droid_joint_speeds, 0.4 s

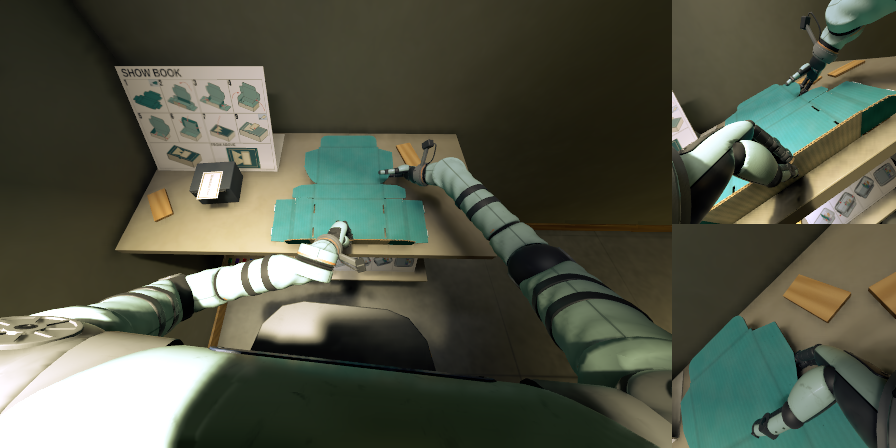R joints 43 28 -35 61 92 -49 89, 609 -94 46, 8 96 -26, 64 -25 -73, 70, tips 12 -2 105, 18 81 105, 4 81 105. L joints 24 25 -62 120 16 -93 113, 363 0 42, 14 -33 -93, -99 -8 -12, 0, tips 13 -33 105, 17 -44 106, 4 -45 105. Torso joints 274. Base. Head 6 56. Camera 110 6 603, 47 5 -88, 10 -100 -1

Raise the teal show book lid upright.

[0.00, 0.00, 0.00, 0.01, 0.00, 0.00, 0.01, 0.13, 0.000, 0.000, 0.000, 0.000, 0.000, 0.002, -0.001, -0.001, 0.003, 0.00, 0.00, 0.00, 0.00, 0.00, -0.01, 0.00, 0.93, -0.002, 0.023, 0.005, 0.001, -0.021, 0.003, 0.000, -0.015, 0.002, -0.001, 0.000, 0.000, 0.000, 0.00, 0.00]
